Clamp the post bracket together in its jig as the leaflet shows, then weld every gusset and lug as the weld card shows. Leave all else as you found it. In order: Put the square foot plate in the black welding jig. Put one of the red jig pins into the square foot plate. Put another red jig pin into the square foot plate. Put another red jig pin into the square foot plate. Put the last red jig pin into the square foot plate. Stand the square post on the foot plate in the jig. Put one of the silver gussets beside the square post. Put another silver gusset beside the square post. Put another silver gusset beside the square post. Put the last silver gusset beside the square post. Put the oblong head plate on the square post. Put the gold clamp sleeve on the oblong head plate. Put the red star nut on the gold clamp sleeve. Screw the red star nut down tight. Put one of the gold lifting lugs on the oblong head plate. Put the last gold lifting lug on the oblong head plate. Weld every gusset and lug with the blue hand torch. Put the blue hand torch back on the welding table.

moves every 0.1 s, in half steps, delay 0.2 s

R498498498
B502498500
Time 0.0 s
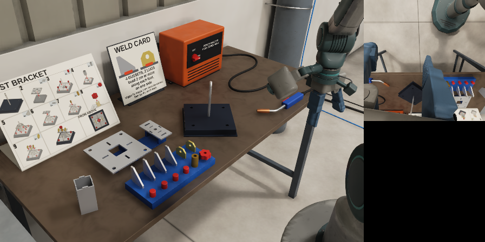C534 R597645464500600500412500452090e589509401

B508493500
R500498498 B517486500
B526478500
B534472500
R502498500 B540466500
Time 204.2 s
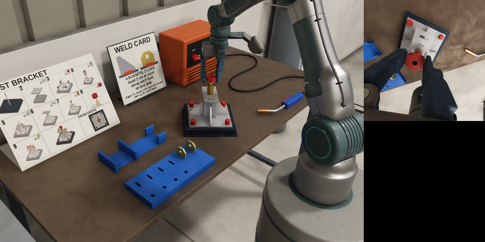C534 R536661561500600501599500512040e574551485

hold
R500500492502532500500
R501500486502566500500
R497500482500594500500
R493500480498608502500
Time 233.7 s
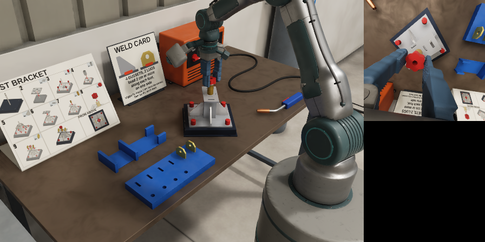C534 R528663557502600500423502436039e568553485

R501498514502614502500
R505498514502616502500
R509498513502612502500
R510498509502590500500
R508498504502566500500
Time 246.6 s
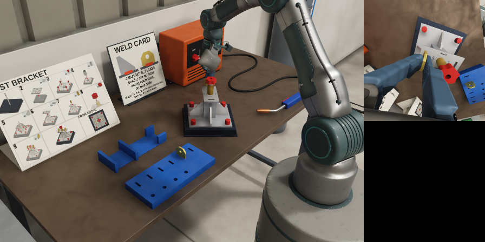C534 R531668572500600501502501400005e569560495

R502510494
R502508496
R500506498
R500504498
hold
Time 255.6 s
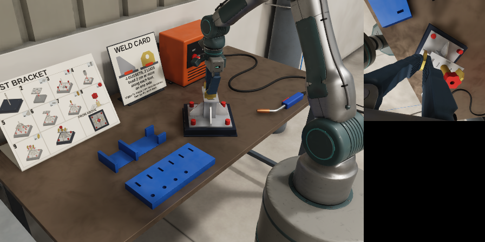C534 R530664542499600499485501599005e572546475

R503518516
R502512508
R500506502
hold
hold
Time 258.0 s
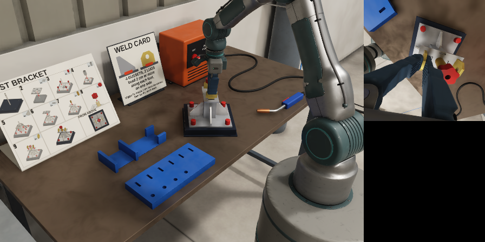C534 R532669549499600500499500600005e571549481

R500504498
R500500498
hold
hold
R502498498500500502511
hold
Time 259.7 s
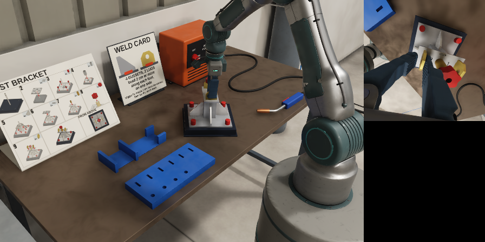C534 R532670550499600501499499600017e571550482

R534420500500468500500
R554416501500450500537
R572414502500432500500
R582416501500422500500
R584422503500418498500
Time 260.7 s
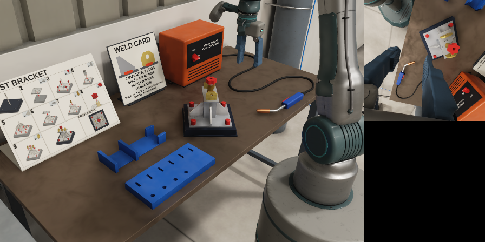C534 R560636552499600500418499557054e588539467

R584572531500406498500
R584574533500406498500
R582572531500406498500
R582572531502408498500
R582572531502408498500
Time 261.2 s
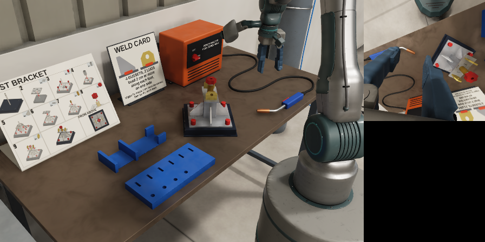C534 R581651560499600499403499476054e593543477

R582572531502406498500
R580570535500406500500
R578568539500406500500
R575560547502408498500
R573550552504408498500
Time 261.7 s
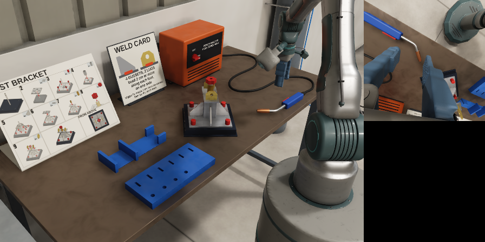C534 R603670569499600499453499411054e601551491

R571542558502406498500
R569540560502408498500
R561540556502418498500
R551540547502430498500
R532538532502452498500
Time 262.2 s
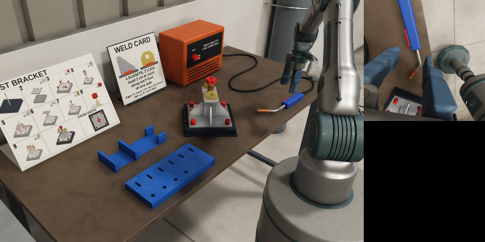C534 R622684583499600499535499406054e610565507

R519534517502472498500
R506524506
R500516500
hold
R498500498502500500500
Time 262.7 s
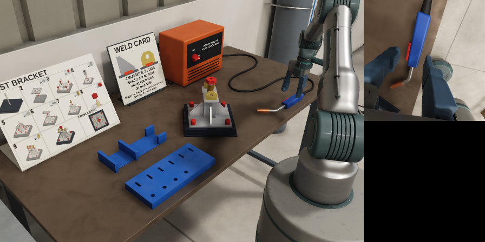C534 R631695591500600499568500427054e615575515

hold
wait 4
R498496496
hold
R498496498
R498496498
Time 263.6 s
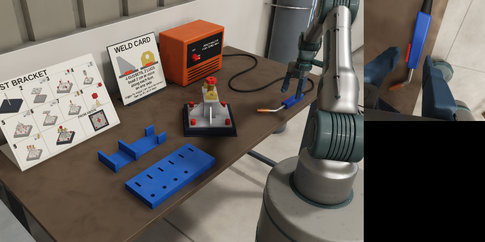C534 R630696591500600500568500427054e615575515

hold
R498498498
R496508498
R494520500500498498500
R494530502
R494536502
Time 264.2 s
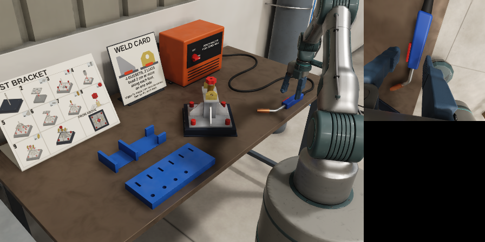C534 R630697591500600500568500427054e615576515

R496536500500500500500
R498532500
R498522502
R496512502
hold
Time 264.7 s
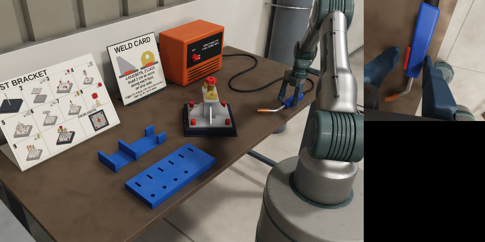C534 R629706592500600500569499427054e615581519

R498498498
R498498498500500500460
R498498498500500500460
R498498498500500500460
hold
R500496498500500500464
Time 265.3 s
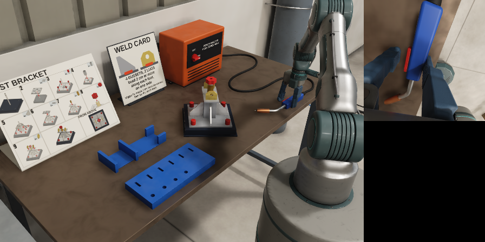C534 R628708592500600500569499427046e615583520

hold
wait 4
R498482498
R498464496
R497438484
R494420466502502498500
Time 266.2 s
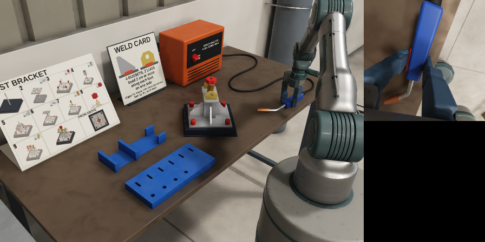C534 R628706592500600499569499427034e615582520

R489414443500506496500
R484420425498512496500
R477428414496516494500
R473432410496520492500
R468436406495524490500
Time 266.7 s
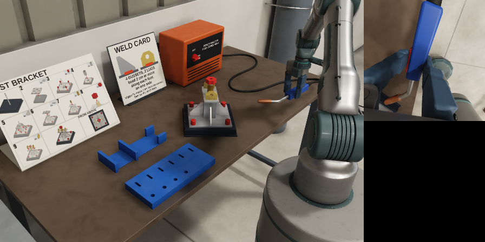C534 R626690582503600499565498424034e612566508

R464438406493528488500
R458442405493530488500
R454444405491530487500
R449448407491532487500
R445450409489534487500
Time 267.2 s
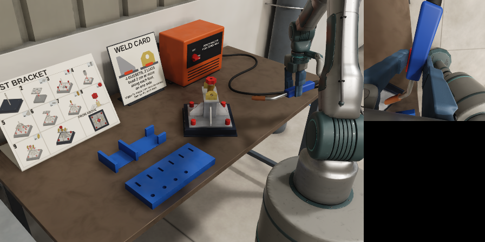C534 R618675559512599494546489412034e604550489

R437454410487534489500
R433456412487534489500
R427458415487536489500
R423462417485538491500
R417464421483538491500
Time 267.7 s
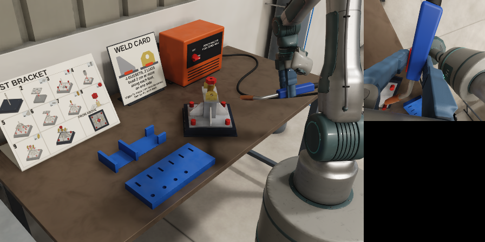C534 R602662533519596478513476404035e597541474

R412466425480540493500
R408470430480540493500
R404474436480542495500
R397478442478542497500
R393480447476544499500
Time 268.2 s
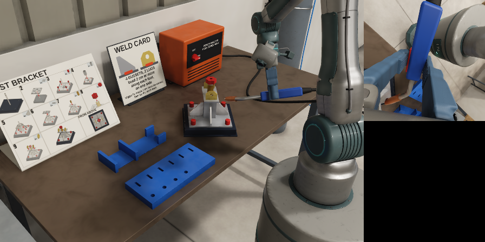C534 R582655516516590460481463409035e591539468

R388486457476544503500
R386494467478546505500
R383504479478546505500
R384514493478546507500
R395530516479544509500
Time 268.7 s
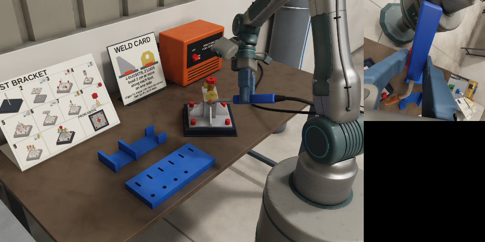C534 R552652504495579439447446435035e584542473

R410544535481540511500
R437552548488530507500
R463554552494520506500
R481542543
R494528530498506502500
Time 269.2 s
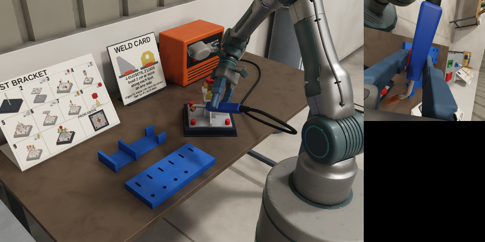C534 R529662511470568433435434463035e576552488

R499512516
hold
hold
R500496496500500498500
hold
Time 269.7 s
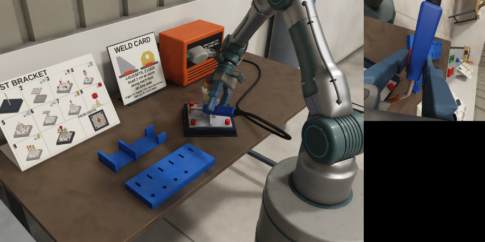C534 R528668516466566433435432466035e574558496

hold
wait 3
R502496500
hold
hold
hold
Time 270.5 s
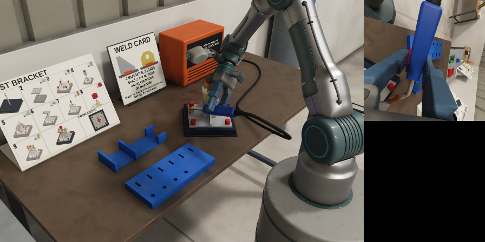C534 R528668516467566433434433466035e574558496

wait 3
R502506506500500498500
R501514514498500496500
R499518518
R499518516
R501510510
R504502504
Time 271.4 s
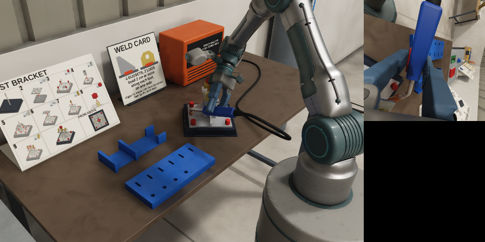C534 R528671519468566432433433466035e573561499

R504496500
R506496498
R506496498
R506496498
R506496498
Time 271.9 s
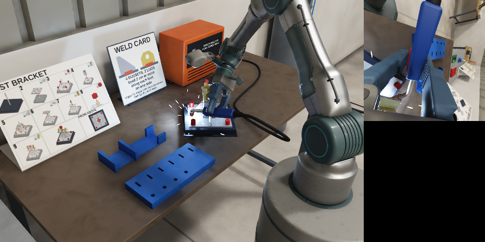C534 R528673521468566433433433466035e573563501

R508496498
R508496498
R506496498
R506496498
R506494498
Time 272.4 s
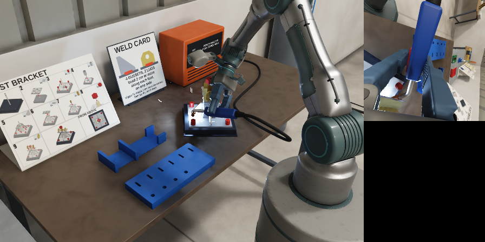C534 R530673521468566433433433466035e574563501

R506494498
R506496498
R506496498
R506496498
R506496498
